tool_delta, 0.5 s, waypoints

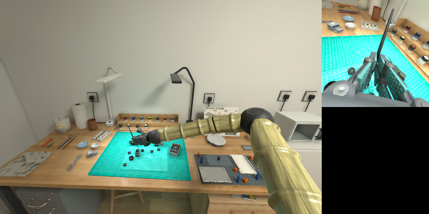R -181 557 736, -67 51 54, 63 -1 78, 7. Base. Camera 646, 0 38 93, 100 0 0

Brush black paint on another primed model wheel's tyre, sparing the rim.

R499502502500500500493 B500500500
